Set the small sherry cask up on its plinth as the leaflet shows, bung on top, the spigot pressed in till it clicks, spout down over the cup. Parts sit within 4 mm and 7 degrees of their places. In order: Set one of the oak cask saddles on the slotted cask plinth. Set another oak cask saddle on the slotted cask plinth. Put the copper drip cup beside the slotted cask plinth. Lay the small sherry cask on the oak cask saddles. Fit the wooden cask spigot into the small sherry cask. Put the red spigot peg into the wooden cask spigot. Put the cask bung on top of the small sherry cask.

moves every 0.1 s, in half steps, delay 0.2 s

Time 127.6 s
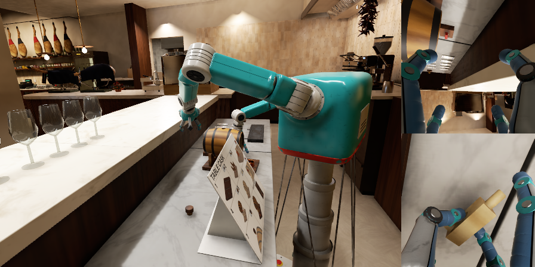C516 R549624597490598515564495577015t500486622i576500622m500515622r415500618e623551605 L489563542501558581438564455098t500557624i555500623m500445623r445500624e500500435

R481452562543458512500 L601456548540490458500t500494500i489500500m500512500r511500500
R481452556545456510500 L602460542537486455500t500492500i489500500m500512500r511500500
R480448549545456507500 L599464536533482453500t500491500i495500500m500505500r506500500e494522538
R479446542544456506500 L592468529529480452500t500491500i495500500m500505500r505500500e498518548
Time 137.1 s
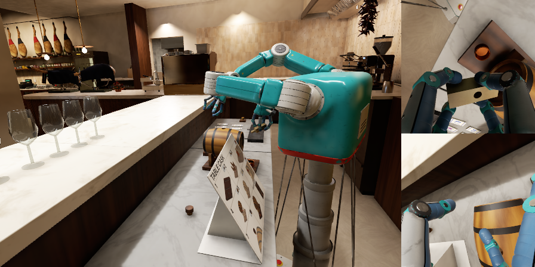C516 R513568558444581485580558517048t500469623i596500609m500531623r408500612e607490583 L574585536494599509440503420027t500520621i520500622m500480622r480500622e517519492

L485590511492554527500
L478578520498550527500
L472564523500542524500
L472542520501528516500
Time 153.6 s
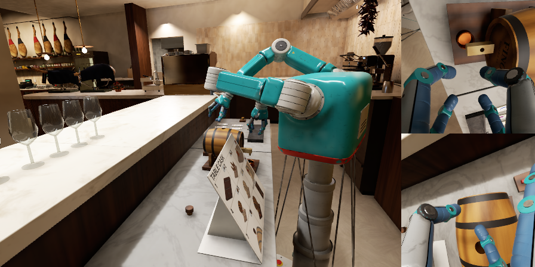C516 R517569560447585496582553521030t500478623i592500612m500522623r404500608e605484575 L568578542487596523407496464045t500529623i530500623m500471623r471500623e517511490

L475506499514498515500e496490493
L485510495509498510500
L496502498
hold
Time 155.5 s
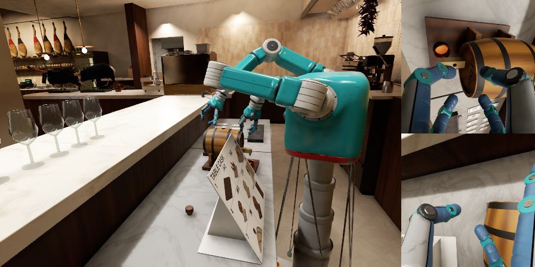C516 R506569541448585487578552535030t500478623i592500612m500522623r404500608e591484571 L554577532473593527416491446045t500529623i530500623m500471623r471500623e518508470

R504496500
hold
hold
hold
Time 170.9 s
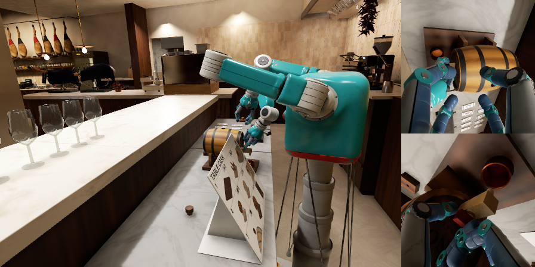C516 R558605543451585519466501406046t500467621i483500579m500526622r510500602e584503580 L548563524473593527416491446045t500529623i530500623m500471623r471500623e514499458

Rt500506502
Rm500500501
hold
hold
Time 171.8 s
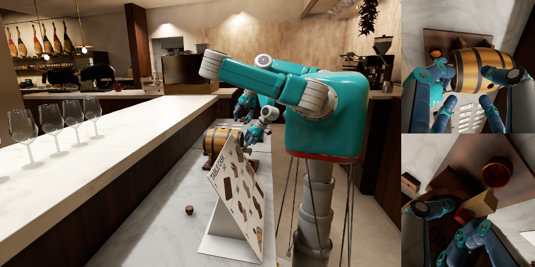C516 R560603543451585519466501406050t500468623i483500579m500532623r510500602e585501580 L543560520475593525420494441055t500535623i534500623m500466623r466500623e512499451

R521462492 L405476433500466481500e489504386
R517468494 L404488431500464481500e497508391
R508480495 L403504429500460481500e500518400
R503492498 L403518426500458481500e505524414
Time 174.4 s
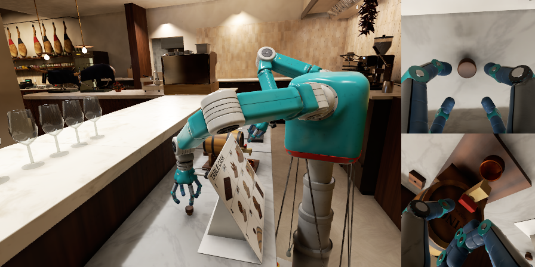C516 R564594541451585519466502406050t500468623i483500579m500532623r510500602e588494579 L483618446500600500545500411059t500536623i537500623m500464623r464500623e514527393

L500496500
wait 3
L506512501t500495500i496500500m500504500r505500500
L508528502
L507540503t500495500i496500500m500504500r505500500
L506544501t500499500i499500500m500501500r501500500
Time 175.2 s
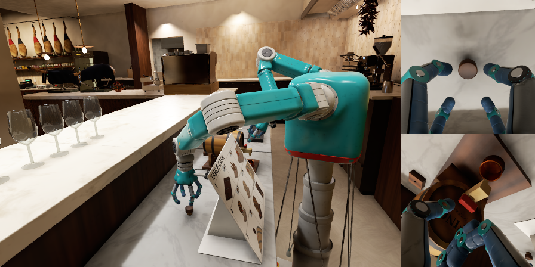C516 R564594541451585519466502406050t500468623i483500579m500532623r510500602e588494579 L483621446500600500545500411053t500533623i534500623m500466623r467500623e514529394

L504538500t500494498i491500498m500509498r510500497
L503528498t500499500i498500500m500502500r501500500
L502512499t500495499i494500499m500506499r507500498
Lt500502501i502500501m500498501r497500501
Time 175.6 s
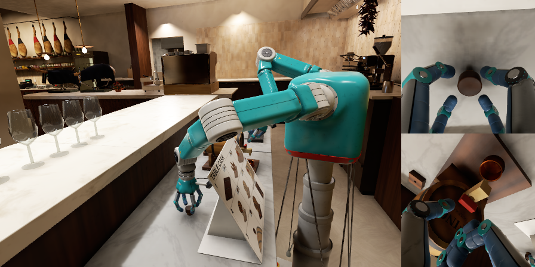C516 R564594541451585519466502406050t500468623i483500579m500532623r510500602e588494579 L484630447500600500545500411043t500528622i529500622m500472622r473500622e513534396

hold
Li502500501
Lt500496501i497500501m500503501r503500501
Lt500488500i489500500m500511500r511500500
Lt500488500i488500500m500512500r512500500
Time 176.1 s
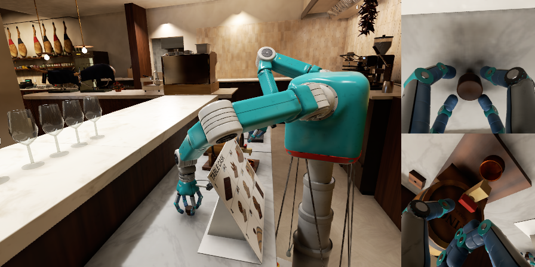C516 R564594541451585519466502406050t500468623i483500579m500532623r510500602e588494579 L484631447500600500545500411045t500529623i530500623m500471623r471500623e513534396

Lt500498499i495500499m500505499r504500499
L500498500t500491496i486500494m500514494r514500494
Lt500479488i473500483m500529482r528500482
Lt500471480i463500471m500538470r538500470
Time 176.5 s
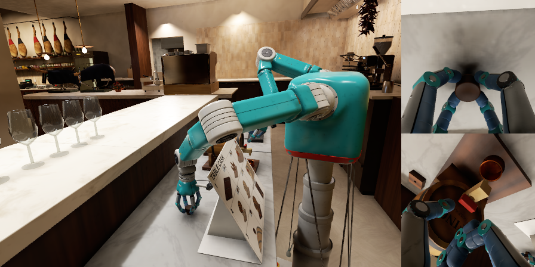C516 R564594541451585519466502406050t500468623i483500579m500532623r510500602e588494579 L484631447500600500545500411028t500520623i520500623m500479623r479500623e513534396

Lt500472481m500537471
Li464500473m500537472r537500472
hold
hold
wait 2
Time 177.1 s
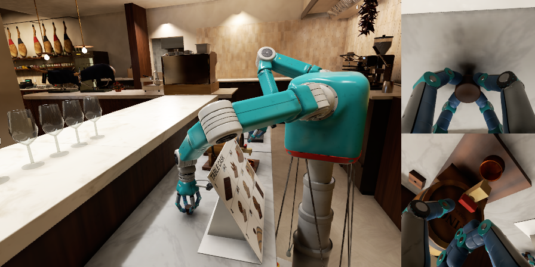C516 R564594541451585519466502406050t500468623i483500579m500532623r510500602e588494579 L484631447500600500545500411024t500518622i519500621m500480622r481500622e513534396

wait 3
L501478502e498484501
L501456509500498500500
L499436524500492500500
L497424540503486501500
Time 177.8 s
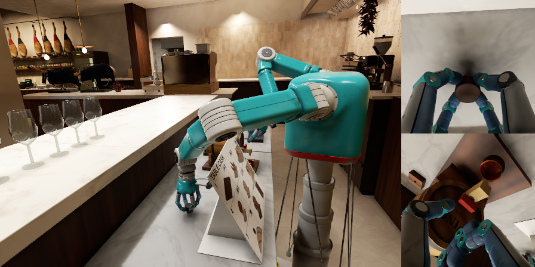C516 R564594541451585519466502406050t500468623i483500579m500532623r510500602e588494579 L484627448500600500546500411024t500518622i519500621m500480622r481500622e513531396

L495416560503480501500
L496412576503474501500
L499412588503470501500
L503412591503468501500e481470555
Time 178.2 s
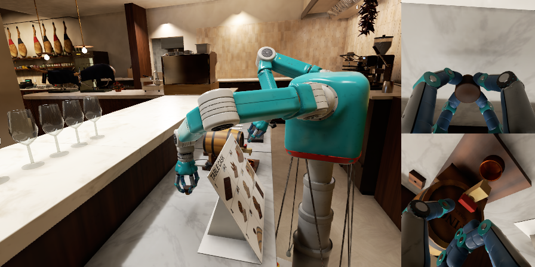C516 R564594541451585519466502406050t500468623i483500579m500532623r510500602e588494579 L483609460499600502558502419024t500518622i519500621m500480622r481500622e511525399

L509416592504466500500e483466558
L514420596506464501500e485470559
L519426597506464501500
L524426601506462501500
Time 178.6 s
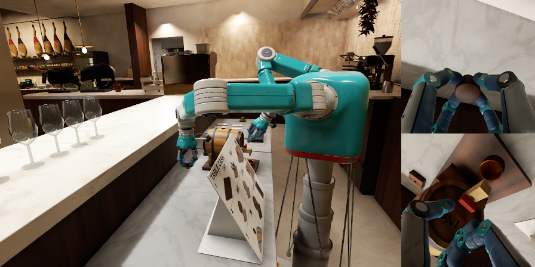C516 R564595541451585519466502406050t500468623i483500579m500532623r510500602e588494579 L485592480498600504577504436024t500518622i519500621m500480622r481500622e508519412

L530434602506460498500
L535438603507458500500
L539440603507456500500
L544446602508456497500e507472586
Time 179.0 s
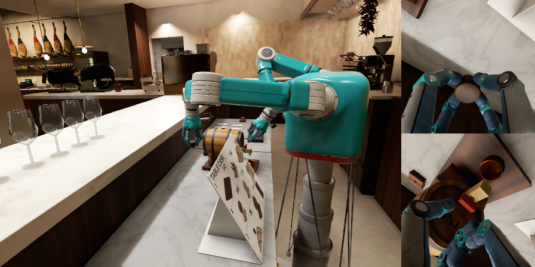C516 R564594541451585519466502406050t500468623i483500579m500532623r510500602e588493579 L490577503496600508592507461024t500518622i519500621m500480622r481500622e506515428

L549452604508454497500
L554458603509454499500
L560466602510452496500
L567476602510452496500
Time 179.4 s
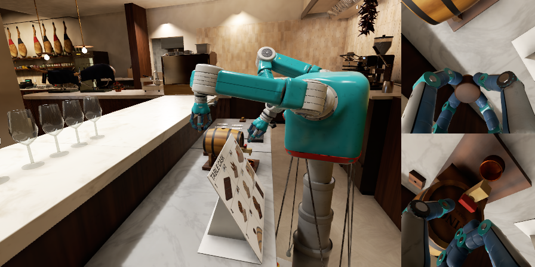C516 R564594541451585519466502406050t500468623i483500579m500532623r510500602e588494579 L501567525494599512600506495024t500518622i519500621m500480622r481500622e508509447

L575492595510452496500e533490586
L581504586510454496500e536494579
L578516574510460496500e534504568
L569526560510466496500e530510559
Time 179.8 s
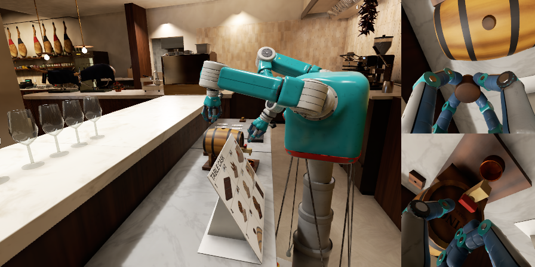C516 R564594542451585519466502406050t500468623i483500579m500532623r510500602e588494579 L516565546492598516595502530024t500518622i519500621m500480622r481500622e515508466

L551528539505476497500
L532524520503486498500
L514514508
L506502501
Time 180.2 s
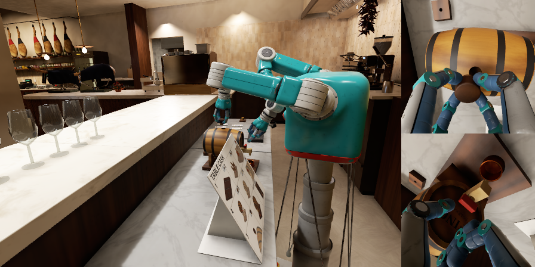C516 R564594542451585519466502406050t500468623i483500579m500532623r510500602e588493579 L527572556491598518588499548024t500518622i519500621m500480622r481500622e520510475

Li465501474r536501472
L502496499500500500500
L503498498
L504504495
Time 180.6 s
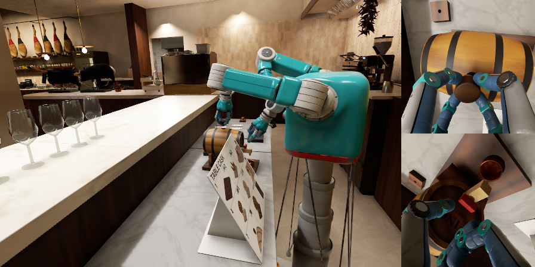C516 R564594541451585519466502406050t500468623i483500579m500532623r510500602e588494579 L528572556491598519588499548024t500518622i519500621m500480622r481500622e520510476

L507508493
L507508496501500502500
L503506498
L502506499
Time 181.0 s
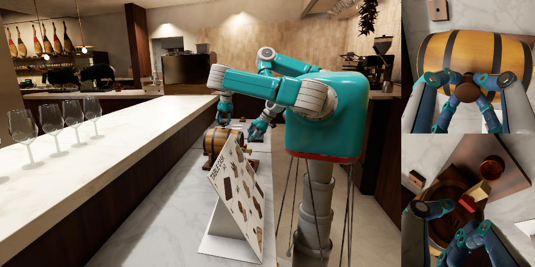C516 R564594541451585519466502406050t500468623i483500579m500532623r510500602e588494579 L529574555491598519588499548024t500518622i519500621m500480622r481500622e520511475

L502506499
L502506496
L504504495499500498500
L502502499490498495500
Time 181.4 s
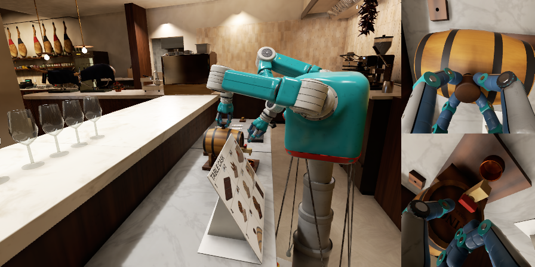C516 R564594541451585519466502406050t500468623i483500579m500532623r510500602e588494579 L529576555491598519588499548024t500518622i519500621m500480622r481500622e520512475

L498502504480500491500
L498504508475500490500
L498506508476500489500
L500510504486500492500
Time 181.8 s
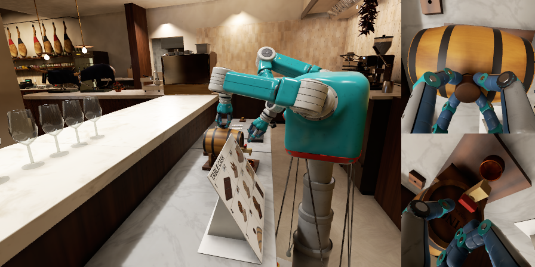C516 R564594541451585519466502406050t500468623i483500579m500532623r510500602e588494579 L528577556498600504587500549024t500518622i519500621m500480622r481500622e523515481

L501514502
L502510499
L502506499
hold
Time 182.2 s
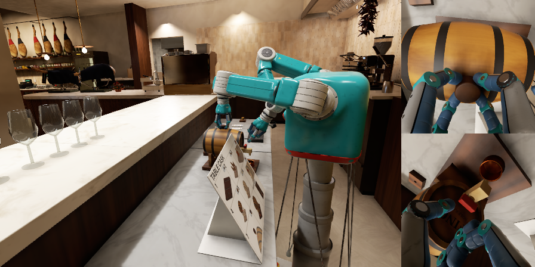C516 R564594541451585519466502406050t500468623i483500579m500532623r510500602e588493579 L528579556500600500587500549024t500518622i519500621m500480622r481500622e526517484

hold
R504476507488490496500 L502504499t500479487i472501482m499530481r529501481
R509452513477482491500 Lt500492496i489500495m500511495r511500495
R504432514473484487500 L501500502t500501500i501500500m500499500r499500500
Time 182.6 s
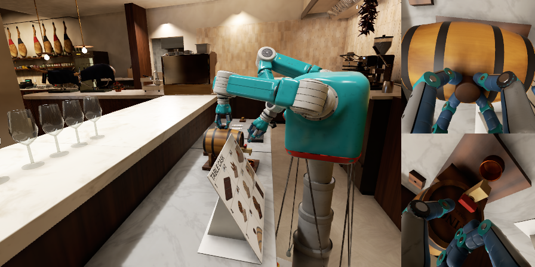C516 R564593541451586515469499405050t500468623i483500579m500532623r510500602e590492582 L528579556500600501587500549024t500518622i519500621m500481622r481500622e526517484

R497422502474490486500 L503496501t500502500i502500500m500498500r498500500
R482422490486502490500e557422485 L502488499t500503500i503500500m500498500r498500500
R476428485500512493500e530428447 L502474499t500504500i503500500m500497500r497500500
R487442491515516502500e515444441 L504454491t500509501i509500501m500491501r490500501
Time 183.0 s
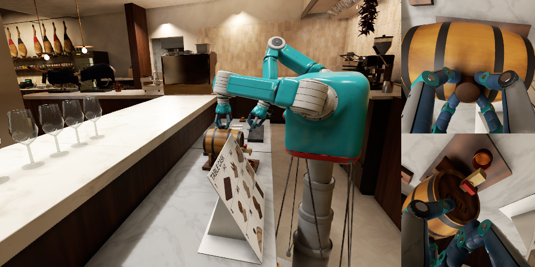C516 R563578543459591498474487404050t500468623i483500579m500532623r510500602e606476589 L528578557500600500587500549030t500521622i522500622m500478622r478500622e526517484

R506458506524514511500e510460449 L507438481t500508501r491500501
R526470519524506515500 L512428466t500506501
R536478520519500514500 L519426452t500503500
R526488512511500510500 L522432446i502500500e479448452
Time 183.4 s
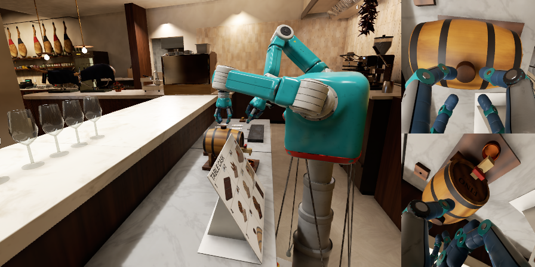C516 R564569544455588515466498406050t500468623i483500579m500532623r510500602e610466579 L530567553500600501588500548047t500530623i530500623m500470623r470500623e524510480

L519444448
L510466467
R500498500 Lr499500500
hold
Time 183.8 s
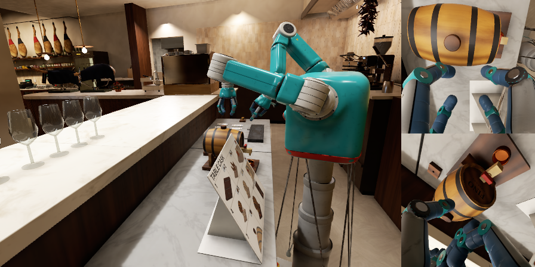C516 R567567546451585519466501406050t500468623i483500579m500532623r510500602e611465578 L533556543500600501588500548049t500531623i531500623m500469623r469500623e520501471

hold
hold
hold
L502498499
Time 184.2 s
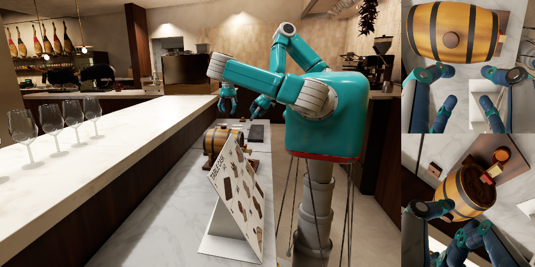C516 R567567546451585519466501406050t500468623i483500579m500532623r510500602e611465578 L533555543500600501587500548049t500531623i531500623m500469623r468500623e521501471

hold
hold
hold
hold
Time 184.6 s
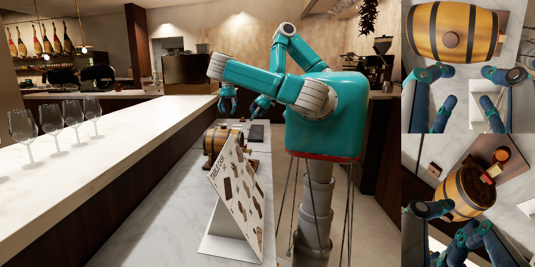C516 R567567546451585519466501406050t500468623i483500579m500532623r510500602e611465578 L533555543500600500587500548049t500531623i531500623m500469623r468500623e520501471

hold
hold
hold
hold
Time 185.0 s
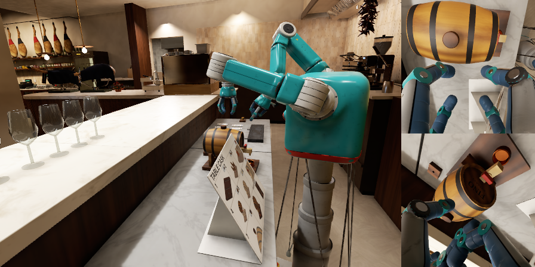C516 R567567546451585519466501406050t500468623i483500579m500532623r510500602e611465578 L533555543500600500587500548049t500531623i531500623m500469623r468500623e520501471

done
